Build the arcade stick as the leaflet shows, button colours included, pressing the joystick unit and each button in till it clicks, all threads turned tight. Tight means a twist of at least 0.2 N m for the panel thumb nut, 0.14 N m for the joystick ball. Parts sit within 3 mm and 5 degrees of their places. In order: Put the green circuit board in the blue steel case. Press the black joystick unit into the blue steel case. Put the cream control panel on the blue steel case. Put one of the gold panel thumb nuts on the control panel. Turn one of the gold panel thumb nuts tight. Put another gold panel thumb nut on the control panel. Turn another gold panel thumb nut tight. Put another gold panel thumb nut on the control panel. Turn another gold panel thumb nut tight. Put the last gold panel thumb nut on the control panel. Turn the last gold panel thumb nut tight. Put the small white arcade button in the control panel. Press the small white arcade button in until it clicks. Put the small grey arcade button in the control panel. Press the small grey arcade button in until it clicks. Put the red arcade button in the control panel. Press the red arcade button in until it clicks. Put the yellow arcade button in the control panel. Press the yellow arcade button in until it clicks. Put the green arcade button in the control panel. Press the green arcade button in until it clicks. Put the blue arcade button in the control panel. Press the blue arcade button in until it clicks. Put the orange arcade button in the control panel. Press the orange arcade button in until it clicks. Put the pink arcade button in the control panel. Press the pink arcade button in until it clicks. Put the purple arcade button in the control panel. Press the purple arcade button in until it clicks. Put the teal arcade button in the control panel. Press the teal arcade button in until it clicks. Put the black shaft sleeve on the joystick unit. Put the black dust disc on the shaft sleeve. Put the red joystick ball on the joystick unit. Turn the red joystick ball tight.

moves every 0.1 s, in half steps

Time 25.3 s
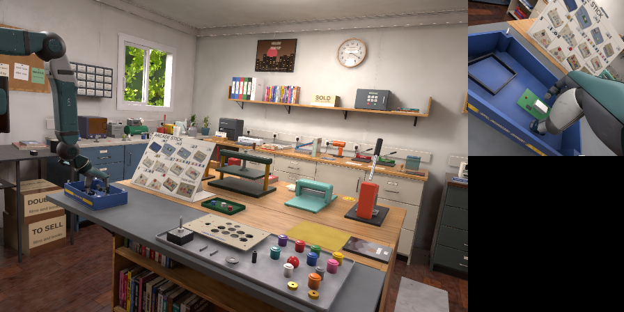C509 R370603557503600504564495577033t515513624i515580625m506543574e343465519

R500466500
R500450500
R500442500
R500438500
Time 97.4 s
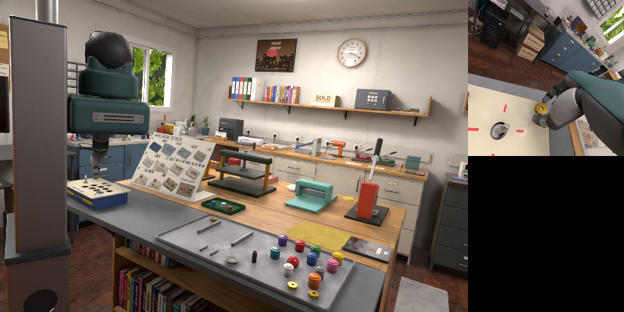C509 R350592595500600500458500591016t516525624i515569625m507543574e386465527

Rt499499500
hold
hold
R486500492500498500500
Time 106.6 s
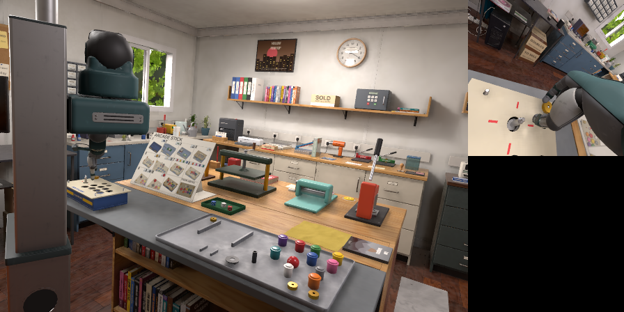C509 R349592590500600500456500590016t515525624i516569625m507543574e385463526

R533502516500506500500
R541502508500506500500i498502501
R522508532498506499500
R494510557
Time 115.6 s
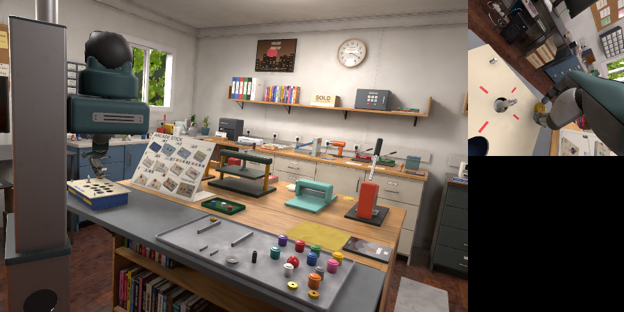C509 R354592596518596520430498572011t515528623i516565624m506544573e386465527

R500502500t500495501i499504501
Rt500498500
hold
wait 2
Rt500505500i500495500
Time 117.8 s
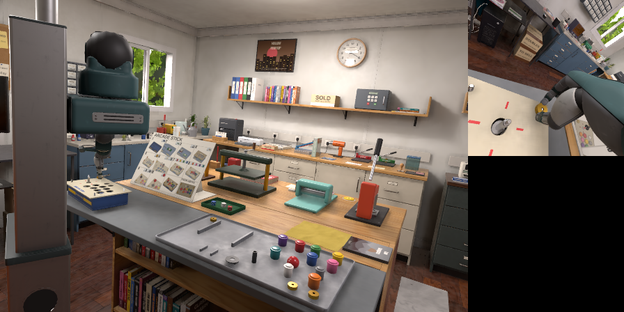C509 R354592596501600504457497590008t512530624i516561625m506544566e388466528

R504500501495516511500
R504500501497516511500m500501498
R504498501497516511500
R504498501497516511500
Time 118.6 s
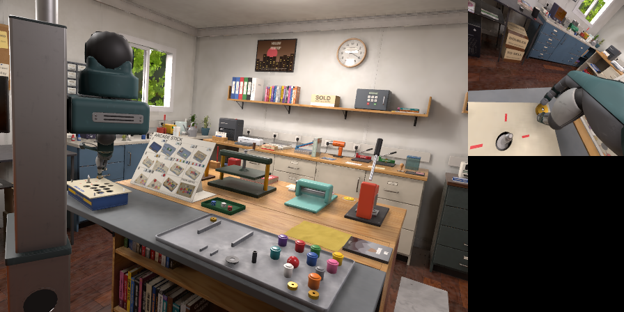C509 R354592596484599499480497598007t509531623i517561625m506545563e389466528

R502500501498514512500
R502500501499512510500
R504500501498508506500t517537482i506467482
hold
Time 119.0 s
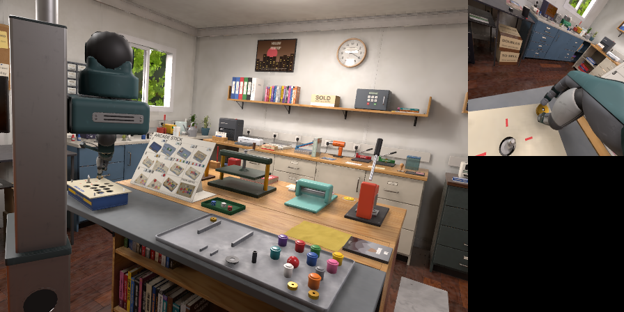C509 R354592597477597500489498599007t508531623i517560625m506545563e389466528

Rt519537482
hold
R502500501
hold
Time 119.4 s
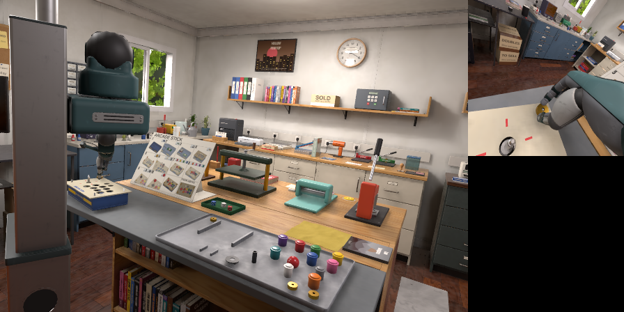C509 R354592596477597500489498599007t508531623i517561625m506545563e389466528

R502498501501498498500t511520493i502482493
R504498501501496496500t499500500i500499500
R504498501502494494500t500498500i500502500
R504498499502492492500t500496500i500504500
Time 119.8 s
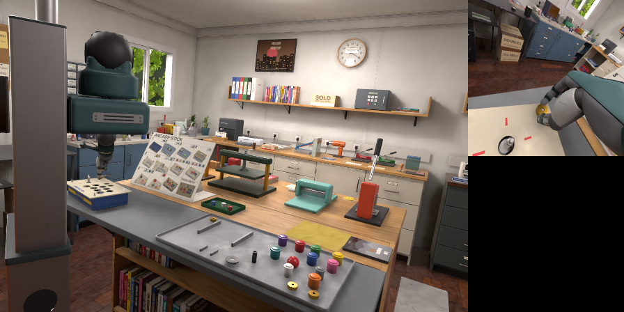C509 R354592597479598500486497599010t507529623i516562625m506545563e389466528

R502498501503484489500t503491500i500510500m500500502
R498496499504474478500t505491501i499511500m500498506
R496494499508464473500t505495501i499507500m500498507
R494496498511462472500t504499501i499502500m500499507
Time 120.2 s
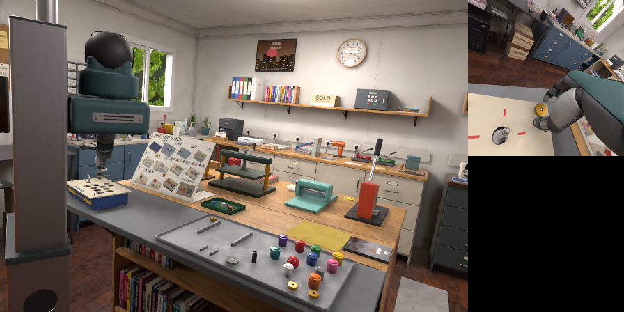C509 R354592597491600500471497596022t511521624i516572625m506544567e389465528

R494498498512462474500m500500505
R495500496512462474500t502501500i500499500m500500504
R495500494514462475500t501505499i500497499
R495500494518462476500t502516497i501486497m500500499
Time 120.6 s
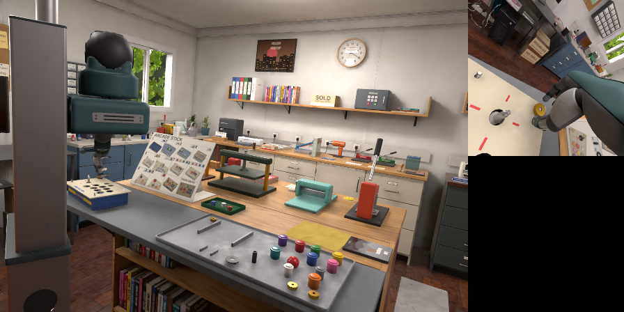C509 R354591596511599511441497581021t515522624i515572625m506543574e387465527

R497502497516470482500t501505499i500495499m500501500
R499506498t502516496i502484496m500500498
R500506500t499495501i499505502m500500502
R500506500500500500500t499494502i499506502
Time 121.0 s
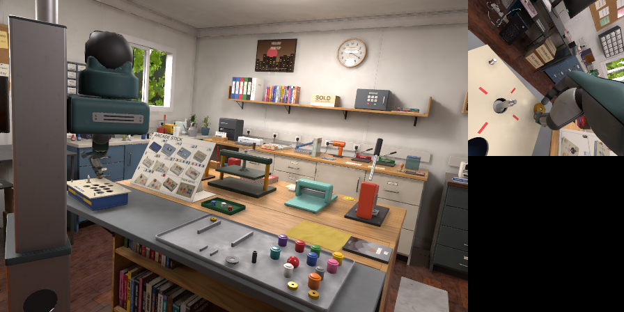C509 R354592596517596521431497572009t516529623i516563624m506543573e386465527

Rt499493502i499508502
Ri500503501
Rt500499500
Ri500499500
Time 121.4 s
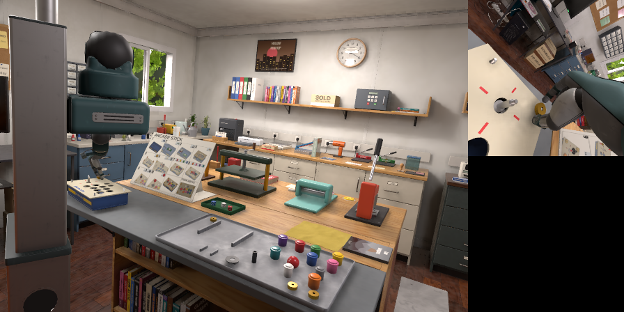C509 R354592596517596520431497572019t515523625i515570626m506543575e386466527

R501498502
Rt501507500i500493500
hold
R500500500499502502500t500506500i500493500
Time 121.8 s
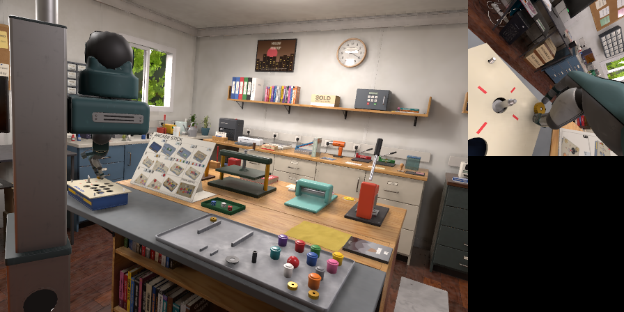C509 R354592597517596520431497572014t515526625i515567626m506543575e386465527

Rt500500499i500493499
R500500500498502501500t501509498i501491498m500500499
Rt503524492i504478491m500500497
R502498501497506503500t503531488i505472487
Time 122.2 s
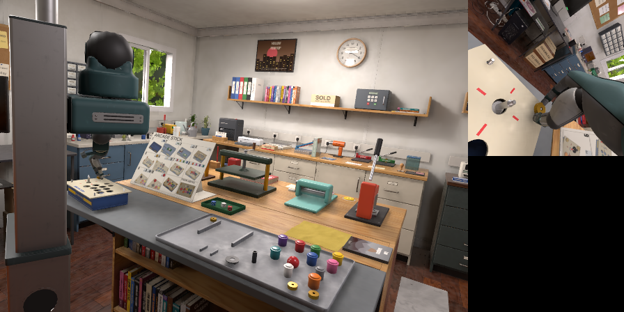C509 R354592597517597519432498573010t515528625i516562626m506543574e386465527

R502498501493514508500t502523493i503479492m500500497
R500498500490518512500t502523492i503478491m500500497
R500498500490520512500t503527490i504475489m500500497
R502498501492520512500t502521493i503481492m500500497
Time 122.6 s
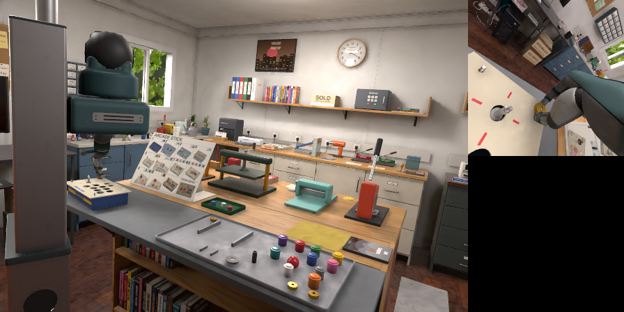C509 R354592597511599511442498581009t515529624i515561625m506544570e387466527

R502498501492520512500t503522493i504480492m500500497
R502498501492518512500i504479492m500500497
R502498501494518513500t505523492m500500497
R502498501494518513500t506526491i503476490m500500497
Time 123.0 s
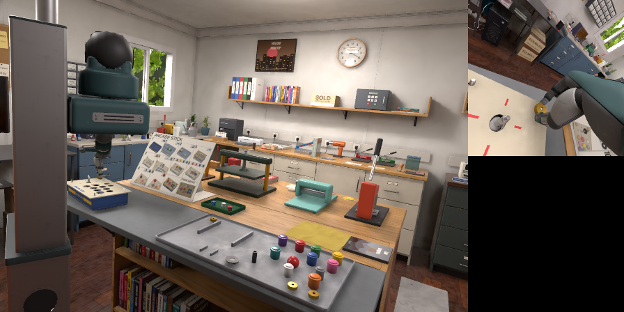C509 R354592597503600505454497589008t513529624i517561625m506544566e388466528

R502498501495518511500t507529489i504473488m500500497
R502498501495516511500t508533486i504470485m500501498
R500498500497516511500t509536484i505467483
R502498501497516511500t510538482i507466481m500501499
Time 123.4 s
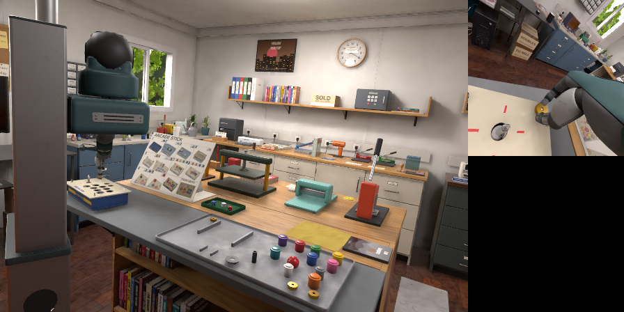C509 R354592597495600501466497594008t511530624i516561625m506544563e388466528

R504498501497516511500t511538482i507465481
R502498501497516511500t512538482
R502498501498516512500
R502498501498514512500
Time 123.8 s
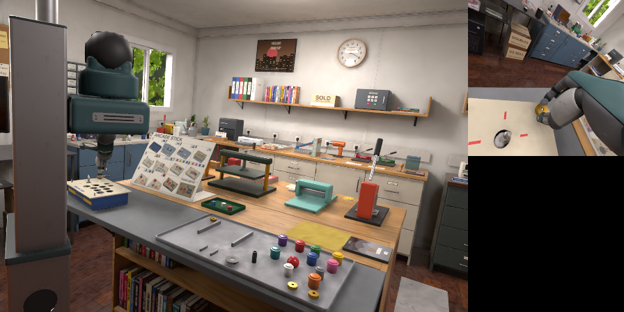C509 R354592597486599500477497597007t509530624i517561625m506545563e389466528

R502498501499514510500t514538482
R502498501499514510500
R502498501498514512500t516537482i506465481
R502498501500510508500
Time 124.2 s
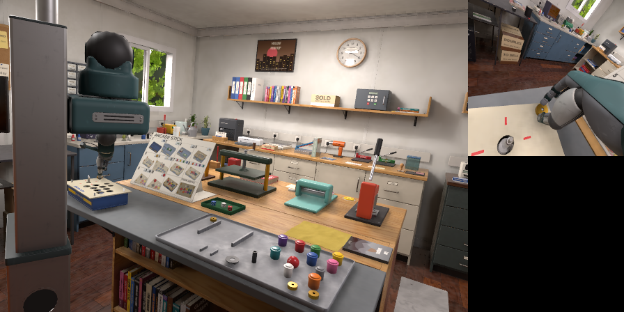C509 R354592597478598500488497599007t508531623i517560625m506545563e389466528

R502498501499506504500t518538482
hold
hold
R501498502501496496500t515529489i504473487
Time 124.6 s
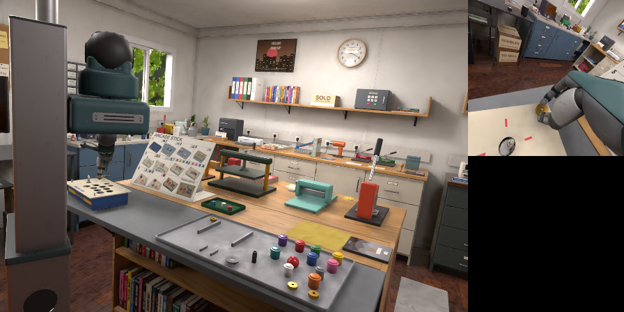C509 R354592597477597500490498599007t508531623i517561625m506545563e389466528

R504498501502492494500t506510498i501490497
R502498501502492492500t500499500i500501500
R502498501502492492500t499497500i500503500
R502496501502490492500t500496500i500505500
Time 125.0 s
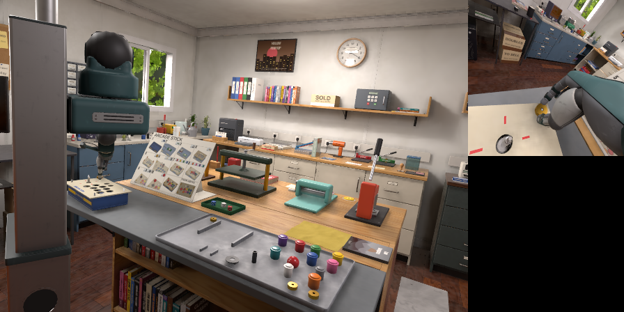C509 R354592597482598500484497599011t508528624i517563626m506545563e389466528

R500496500500490492500t504489500i499512500m500499505
R498492499500490492500t506491500m500499506
R498488499502492494500t506495501i499506500m500500506
R500490500i499501500m500500506
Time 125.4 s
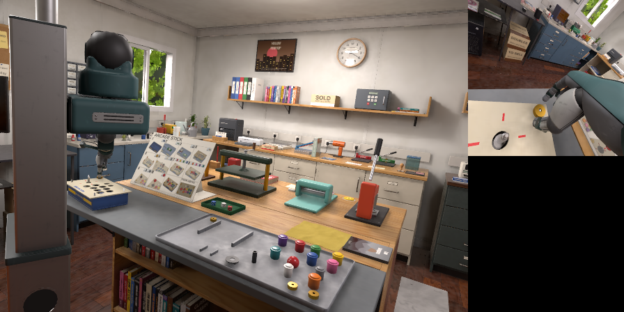C509 R354591597487599500476497597025t513519624i516574626m506544568e389464528

Rm500500505
Rt501501500m500499504
hold
R501496498t501501500
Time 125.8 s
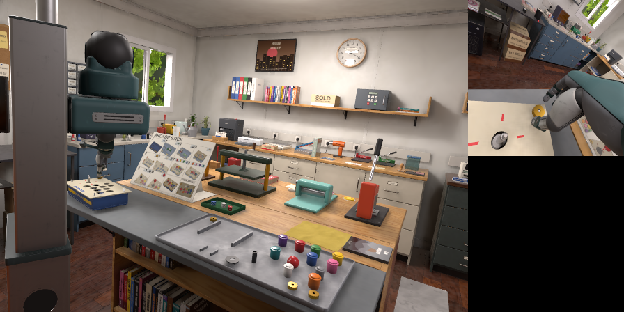C509 R354590597487599500476497597023t515520624i515573626m506543573e389464528

R501480498m500500501
R505462497
R529456486501502498500
R557462471499506498500
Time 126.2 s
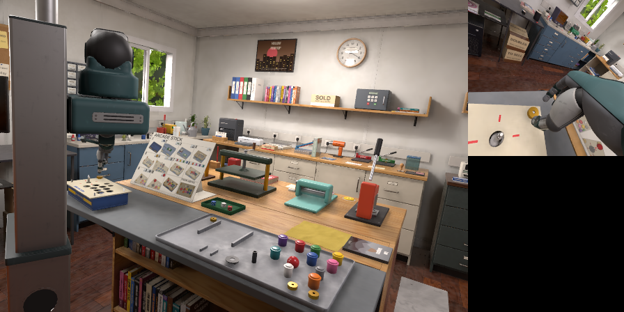C509 R357584596488599500477497597023t515521625i515573626m506543574e391457527

R577480460499508498500
R588496456499510498500
R593504455499512498500
R595504453499512498500
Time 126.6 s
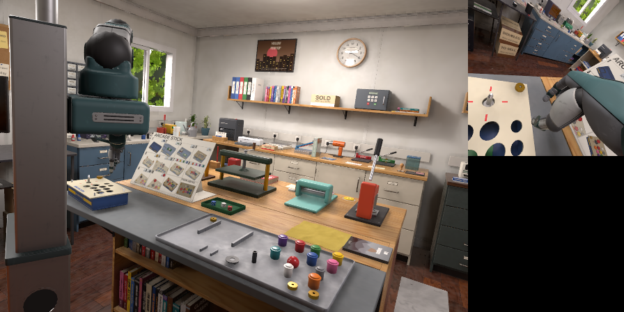C509 R375581587489599501484498599023t515521625i515573626m506543574e398448527

R595504453499512496500
R595504453499514496500
R595506453499516498500
R595506453499516498500
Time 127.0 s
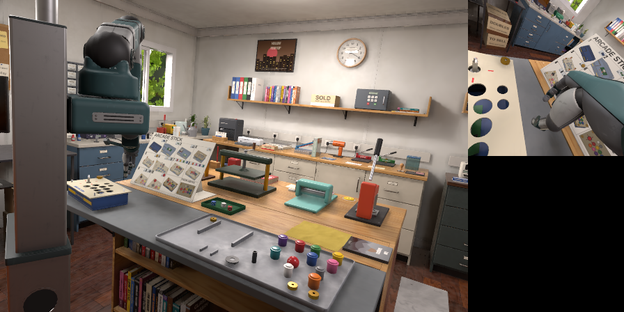C509 R395582577491600502494498600023t515521625i515573626m506543574e408445528

R597506454499516496500
R597504454499518496500
R598504452499518498500
R597504454499520498500
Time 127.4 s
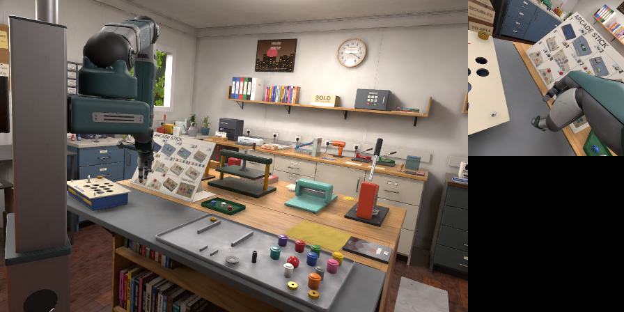C509 R413583568493600502505498600023t515521625i515573626m506543574e420443529

R597504454499522498500
R596506452499522498500
R598506452499522498500
R598504452499522496500
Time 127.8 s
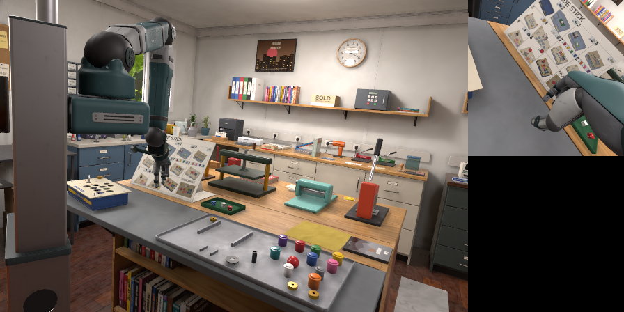C509 R435584557495600502524499597023t515521625i515573626m506543574e435444528

R598504452499524498500
R598504452499526498500
R598506452499526498500
R598506450497526497500
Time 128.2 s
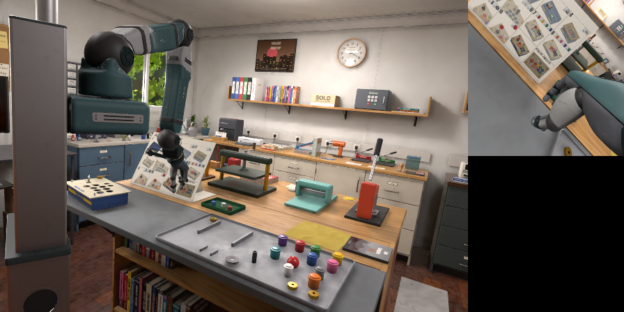C509 R453585548497600503539499592023t515521625i515573626m506543574e451445524

R600504451497526497500
R600504451497526497500
R598504452499526498500
R593508453499524498500
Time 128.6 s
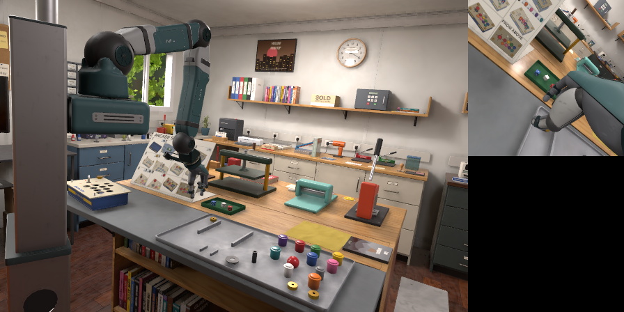C509 R476586537499600501558500581023t515521625i515573626m506543574e467446516

R582518458499520498500
R565528465498516499500
R542536477498510499500
R522538488
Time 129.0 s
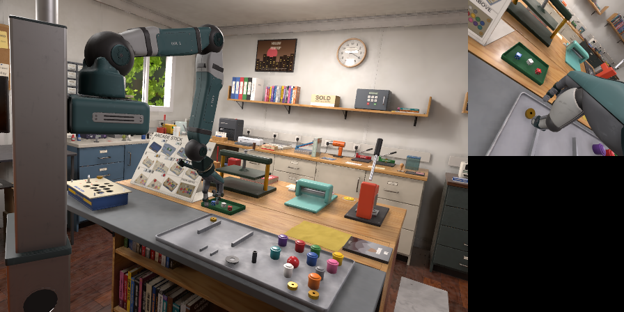C509 R489591531499600500567500574023t515521625i515573626m506543574e477451511

R508524494
R503508497
R501500498500500500500
hold
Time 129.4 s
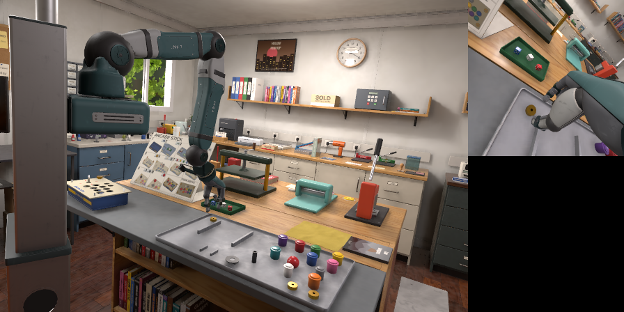C509 R490595529500600500568500573023t515521625i515573626m506543574e478454511

R502500501502502501500t500501500i500499500
R502502501507512504500t500505499i500495499m500500499
R502504499514522508500t500504500i500496500m500501500
R504506499517528511500t500506499i500494499m500500499
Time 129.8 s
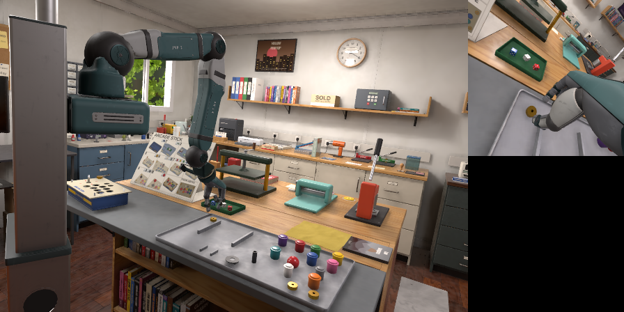C509 R491595530497600505574499567018t515524624i515570625m507543574e479456510

R504506501517528511500t500499500i500501500m500500501
R504506501517528511500t500499500i499500500
R504506499519528512500i500501501
R504506499519528512500
